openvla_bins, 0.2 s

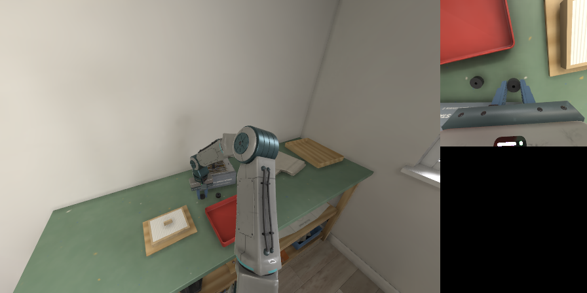R -94 260 816, 0 87 49, -94 17 -31, 27. Base. Camera 1532, 0 -87 -50

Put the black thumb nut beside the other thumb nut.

128 137 133 128 133 130 40 128 128 128
